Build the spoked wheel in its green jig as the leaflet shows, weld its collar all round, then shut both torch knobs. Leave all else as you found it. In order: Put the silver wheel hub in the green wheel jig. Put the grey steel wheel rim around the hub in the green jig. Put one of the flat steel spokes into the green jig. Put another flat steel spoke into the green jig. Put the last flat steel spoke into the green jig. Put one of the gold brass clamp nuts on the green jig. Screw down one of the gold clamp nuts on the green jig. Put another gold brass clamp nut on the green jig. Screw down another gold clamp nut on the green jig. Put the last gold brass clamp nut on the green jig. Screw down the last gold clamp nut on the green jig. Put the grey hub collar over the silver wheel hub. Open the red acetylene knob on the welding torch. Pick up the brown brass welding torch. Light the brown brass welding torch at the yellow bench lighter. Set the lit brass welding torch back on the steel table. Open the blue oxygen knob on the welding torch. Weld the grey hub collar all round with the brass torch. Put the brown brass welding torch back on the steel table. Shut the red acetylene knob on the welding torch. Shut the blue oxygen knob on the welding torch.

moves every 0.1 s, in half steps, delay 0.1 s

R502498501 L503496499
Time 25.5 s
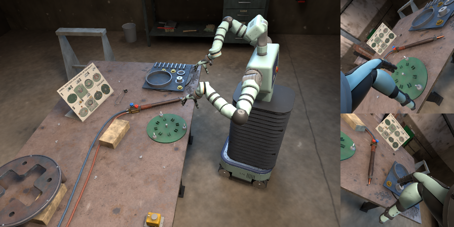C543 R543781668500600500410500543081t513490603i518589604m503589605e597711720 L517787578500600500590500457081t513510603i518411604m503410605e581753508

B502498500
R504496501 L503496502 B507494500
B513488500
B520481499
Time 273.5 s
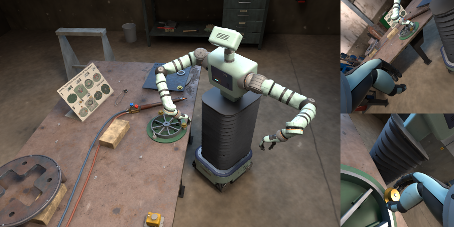C543 R505831578500600500593500536036t513515604i520564605m505563605e472756629 L615785477500600500598500481019t513476604i518444606m503445605e680755526

R501496503499396502500t500501500
R501498503501398503500
R501496503501398503500
R501496503500398500500e530492455
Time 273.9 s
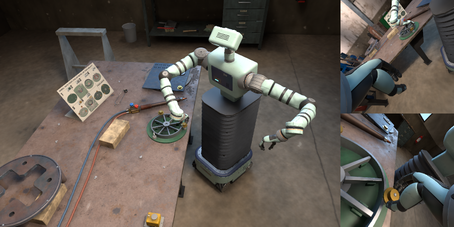C543 R505831579500600500542500591035t513516605i520563605m506563606e479755617 L615785477500600500598500481019t513476604i518444606m503445605e680755526

R501498503502398501500
R499496502501398503500
R499496502499398502500
R501498503500398500500
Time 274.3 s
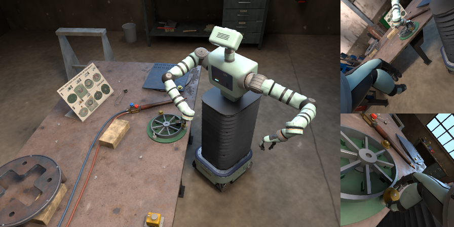C543 R505831579500600500466500594035t513516604i520563605m506563606e482755613 L615785477500600500598500481019t513476604i518444606m503445605e680755526

R499498502500398500500
R499496502499400502500
R502498501499402502500
R502498501500404500500t500501500i500499500m500498500e477558562
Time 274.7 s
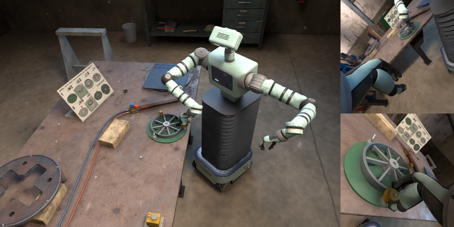C543 R505831578500600500406500534035t513516604i520563605m506563606e479761619 L615785477500600500598500481019t513476604i518444606m503445605e680755526

R501498503499430502500t500507500i500493500m500492500
R499498504499464502500t500511500i500488500m500489500
R501498503500486500500t500506499i500498500m499497499
R502500501500496500500t500505499i499501500
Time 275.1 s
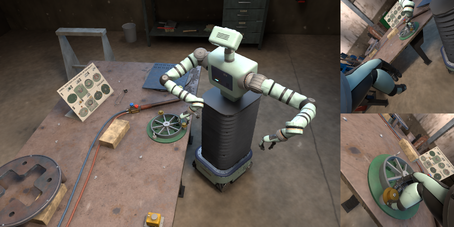C543 R504830579500600500400500500026t513520605i520556605m506560607e476767627 L615785477500600500598500481019t513476604i518444606m503445605e680755526

R502500501t500506498i499502499m499497497
Rt500512498i499495499m500491498
Rt501512497i500494499
R498498503498512499500t501512497i500494499m500493499
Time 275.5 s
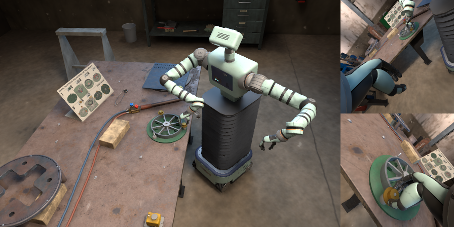C543 R505830578500600501400500499022t513522604i520557605m505556605e476768627 L615785477500600500598500481019t513476604i518444606m503445605e680755526

R498498503498530499500t501513496i500494499
R499498502500558500500t501515496m500494498
R501498503500586500500t502516496i499494499m500494498
R499498502500600500500t504517496
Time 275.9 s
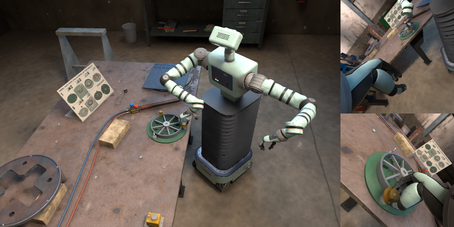C543 R505831579500600500405500531021t511522604i520556605m505555605e479761618 L615785477500600500598500481019t513476604i518444606m503445605e680755526

R499498502500604500500t505517495i498493498m500494498
R498498503500604500500t506518495e514482476
R498498503500604500500t506519494i498492498m500493497
R498498503500604500500t506520494m499492497
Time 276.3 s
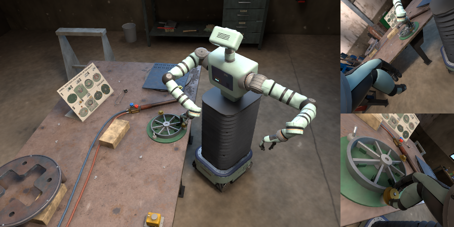C543 R505831578500600500464500593020t511523604i520556605m505554605e482755613 L615785477500600500598500481019t513476604i518444606m503445605e680755526

R498498503500602500500t506522493i499491498
R498498503500602500500
R499498504500604500500t507524492i499490497m500492497
R499498504498604499500t507525491
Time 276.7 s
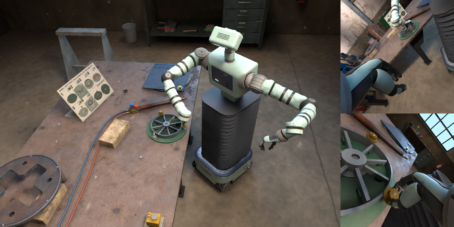C543 R505831578499600500532500595019t511523604i520556605m504554604e479755617 L615785477500600500598500481019t513476604i518444606m503445605e680755526

R499498504498604499500t507526490i498489496m500491496
R499498504501604498500
R499498504501602498500t507527489i498488496e467502570
R501498506498602499500t507528488i498487496m500490496
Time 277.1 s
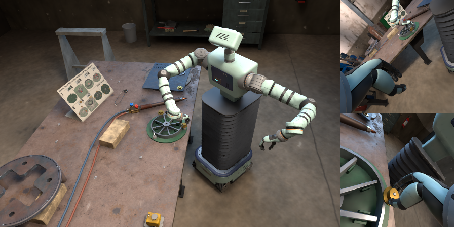C543 R505831578500600501593500535019t512523604i520556605m504553604e471756631 L615785477500600500598500481019t513476604i518444606m503445605e680755526

R501498506498604499500t507529487i498486495m500490495e472492580
R501498506498604499500t506529488
R501498506500602500500t505524490i499488496m500492496
R503498507501592498500t502510497i500495499m501496499e488464543
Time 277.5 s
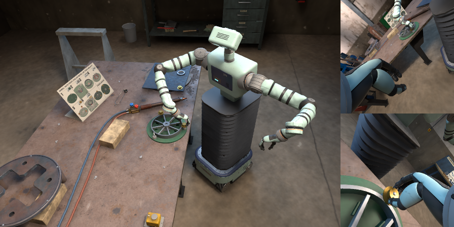C543 R505831578499600500595501467019t513523604i519556605m504553604e466753647 L615785477500600500598500481019t513476604i518444606m503445605e681755526

R502500504498582499500t500499500i500500501m501500500
R503500502498570499500t501499500i499501500m500501500e500424478
R504498505t501499500i499503500m499502500
R502498504498496499500t501499500i500504500m499503500
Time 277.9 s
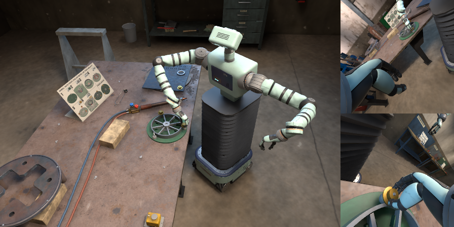C543 R505831578499600500562501422023t511520604i519556605m504554604e466740646 L615785477500600500598500481019t513476604i518444606m503445605e680756526

R501500503500454500500t501497500i500505500m500505500
R501500506500418500500t501495500i500506500m501507501
R501496506499402497500i501505500m501507501
R503496502501398498500t500497500m501505501e518536442
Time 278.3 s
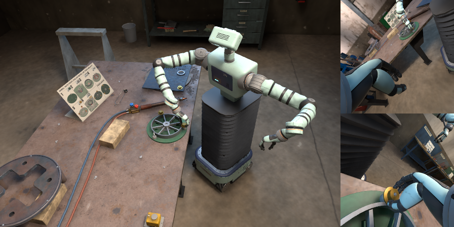C543 R505831578499600500589500455032t512517604i519562605m504560605e466753646 L615785477500600500598500481019t513476604i518444606m503445605e680755526

R503498499500396500500t500499500i501500500m501504500
R502498501500396500500i500499500m501502500e527510421
R501498503502398501500m501500500
R501496503501398503500t500501500m500499500
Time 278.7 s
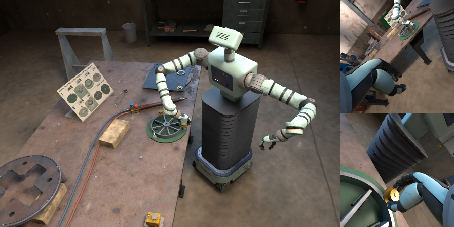C543 R505831578501600500595499532036t512515604i520563605m505564605e472756630 L615785477500600500598500481019t513476604i518444606m503445605e680755526

R501496503499396502500e538494427
R501498503501396503500
R499498502501398503500
R498498503501398503500
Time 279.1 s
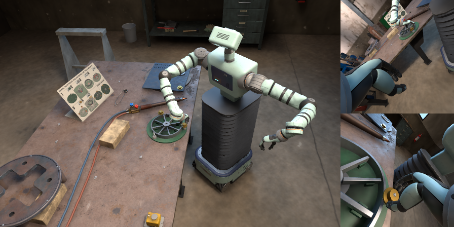C543 R505831578501600500544500590035t513516604i520563605m505563605e479755617 L615785477500600500598500481019t513476604i518444606m503445605e680755526

R498498503499396504500
R499498502498396503500
R499496502499396502500
R499496502501396503500
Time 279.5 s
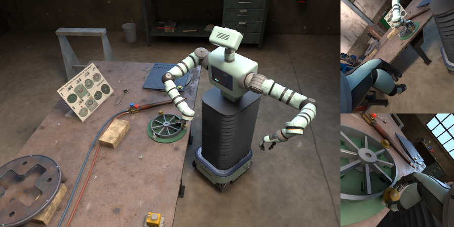C543 R505831579501600500467500594035t513516604i520563605m505563605e482756613 L615785477500600500598500481019t513476604i518444606m503445605e680755526

R499498502499398502500
R499498502499398502500
R501498503499398502500
R501498503499402502500t500502500i500498500m500498500
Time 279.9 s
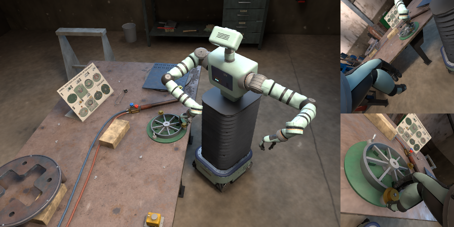C543 R505831578500600501406500533035t513516604i520563605m505563605e479762620 L615785477500600500598500481019t513476604i518444606m503445605e680755526

R501498503499432502500t500508500i500493500m500492500
R499498502497466501500t500506500m500494500
R499498502498486499500t501508499i500497500m500497499
Rt501513497i499495499m500496498
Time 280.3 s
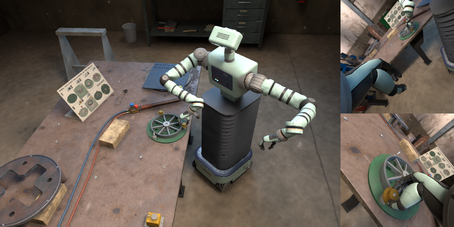C543 R505831578500600500400500499025t513520605i520557605m505557605e476768628 L615785477500600500598500481019t513476604i518444606m503445605e680755526

Ri499497499
Rt501514497i499494499m500495499
R499498502499502502500t501515496m500495499
R499498502500516500500t502516495i500493498m500494498
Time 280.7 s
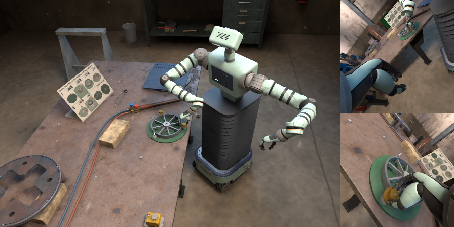C543 R505831578500600500400500499022t513522604i519556605m505556604e476768628 L615785477500600500598500481019t513476604i518444606m503445605e680755526

R499498502500532500500t502518495i499492498m500493498
R499498502500558500500t502519495i499491498
R499498502500582500500t504520494m500492498
R498498503500592500500t504521493i499491497
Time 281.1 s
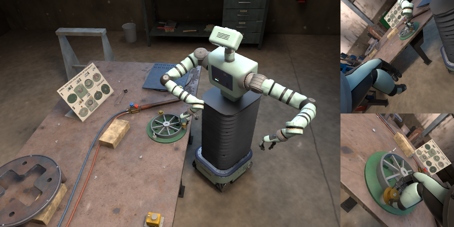C543 R505831578500600500405500531020t511523604i520556605m506555604e479761618 L615785477500600500598500481019t513476604i518444606m503445605e680755526

R499498504500594500500t505522493m499491497
R499498504500594500500
R499498504500596500500t505524491i498490497m499491496
R499498504500596500500e501496496
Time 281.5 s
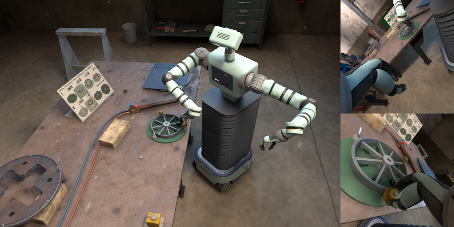C543 R505831578500600500456500590019t511523604i521555605m505554604e482755612 L615785477500600500598500481019t513476604i518444606m503445605e680755526

R499498504500594500500t506526490i498489497m500491496
R499498504500594500500
R499498504500596500500t506528489i498488496m500490496
R499498504500596500500
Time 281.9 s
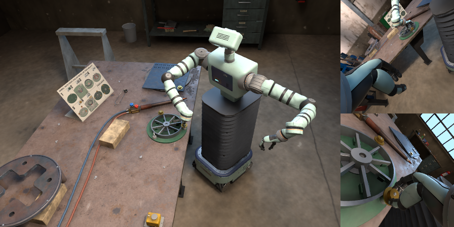C543 R505831578500600500517500599019t512523604i520555605m505554604e479755616 L615785477500600500598500481019t513476604i518444606m503445605e680755526

R499498504500594500500t506530487i498486495m500489495
R499498504500594500500
R499498504501594498500
R499498504501594498500t507529488i497487496e471500560
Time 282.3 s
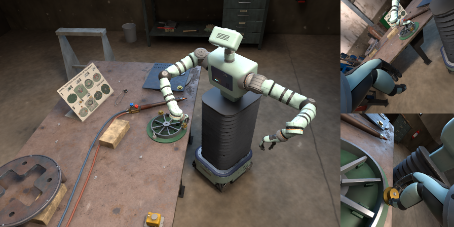C543 R505831578500600500577500563019t511523604i521555605m505554604e473757627 L615785477500600500598500481019t513476604i518444606m503445605e680755526

R501498506500592500500t507528488
R501498506500560500500t507527489i497488496m499489495
R501496506501522498500m499490496
Rt507526490
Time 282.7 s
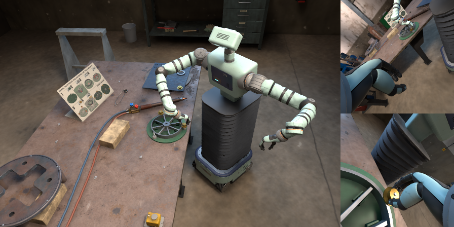C543 R505831578500600500599500516019t511523604i520555605m505554604e469756636 L615785477500600500598500481019t513476604i518444606m503445605e681755526

R502498504
R502498504500502500500
R502498504500516500500
R502498504500532500500
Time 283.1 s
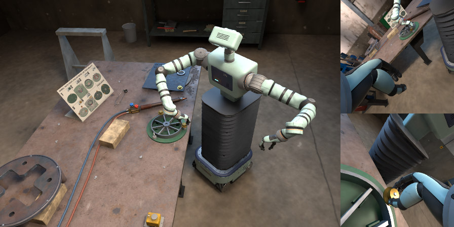C543 R505831578500600500599500514019t512523604i520555605m504554604e469756637 L615785477500600500598500481019t513476604i518444606m503445605e680755526

R502498504500556500500e489492538
R502498504500578500500
R501498506501586498500
R501498506499586497500e489466538
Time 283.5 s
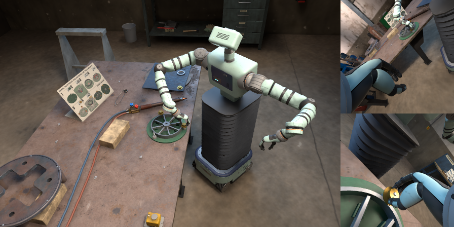C543 R505831578499600500595501468019t512523604i520555605m504554604e466753647 L615785477500600500598500481019t513476604i518444606m503445605e681755526

R502498504498572499500
R503498502500552500500
R503498502501542498500
R501498503498538499500
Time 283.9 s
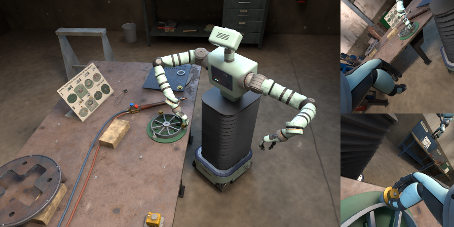C543 R505831578499600500569501427019t512523604i520555605m504554604e466743648 L615785477500600500598500481019t513476604i518444606m503445605e680755526

R503496502498532499500e506462477
R503496502501518498500
Rt508526490
hold
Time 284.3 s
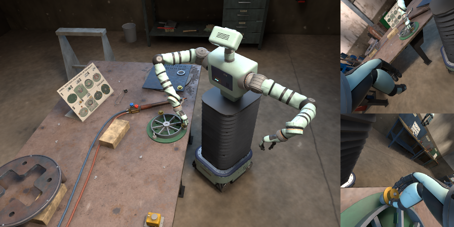C543 R505831578500600500555500416019t511523604i521555605m504554604e466738645 L615785477500600500598500481019t513476604i518444606m503445605e680755526

hold
R505498503501516498500
R505498503501536498500
R505498503500558500500
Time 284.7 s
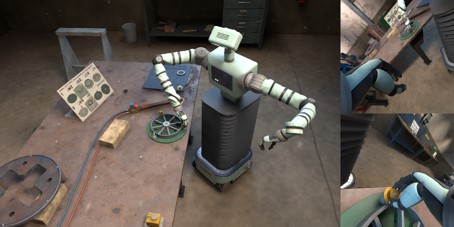C543 R505831578500600501548501412019t510523604i520555605m504554604e465745651 L615785477500600500598500481019t513476604i518444606m503445605e680755526

R503498502499580502500t511526490
R501498503497590501500
R502498501497592501500
R502498501498590499500t514526490i497488496m500489495e520574485
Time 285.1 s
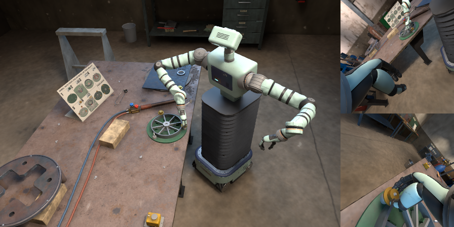C543 R505831578500600501491501400018t508524604i521555605m505555605e468766660 L615785477500600500598500481019t513476604i518444606m503445605e680755526

R502498501498584499500
R502496501499554502500t518525490i496486495
Rt509521492i498490497m500495498
R511496498500504500500t508520493
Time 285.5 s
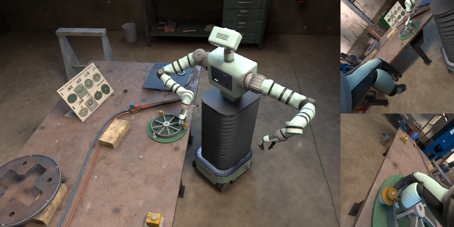C543 R503831579500600500446500416013t506527603i520555605m505550602e471774656 L614784478501600500598499481019t513476604i518444606m503445605e680755526

Rt508519493m500497499
Rt507514496i499493498m500497499
Rt503505499i500498499m500499499
Rt501499500i500501500m500500499
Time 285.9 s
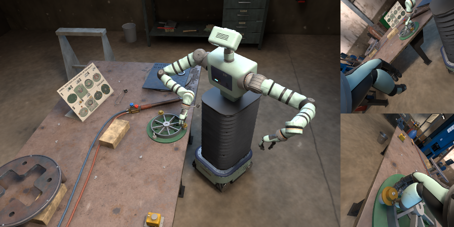C543 R504831579499600500445499416014t504527603i520555605m504551603e471775656 L614785478501600500598499481019t513476604i518444606m503445605e680756526

Rt502499500i500501500m500501500
R507494500t502498500i500502500m500501500
R504478501t503498500i500503500m500502500
R503458502t505494500i500506500m500505500
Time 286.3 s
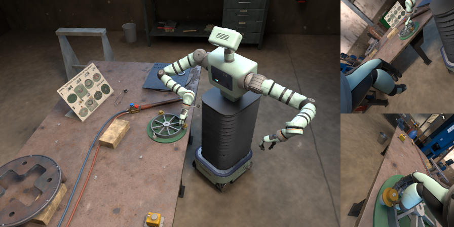C543 R505829578500600499445499416021t503522603i520558605m504554603e471774656 L615785477500600500598500481019t513476604i518444606m503445605e680756526

R502442504t508489501i500509500m501511501
R501434503t507491502e487456491
R499432502t505494501i500503500e486452488
R501440503i500501500m500503501e490458490
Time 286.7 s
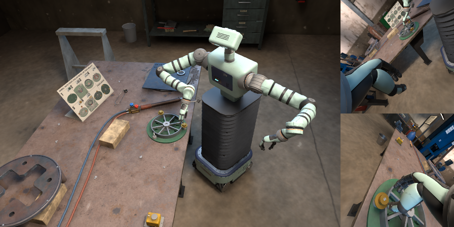C543 R505815578500600500445500416039t511513604i520566605m505564604e468765654 L615785477500600500598500481019t513476604i518444606m503445605e680755526

R501464503t501500500
Rt501500500
hold
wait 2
R505498503501498498500e502508501
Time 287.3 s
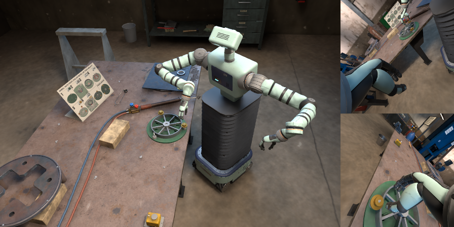C543 R505811578500600500445500416040t512513604i520566605m505565605e467762653 L615785477500600500598500481019t513476604i518444606m503445605e680755526

R511500505503494495500e504520505
R515502506504492491500e508534510
R520502506503488488500e513548516
R523500509506484485500e519558522
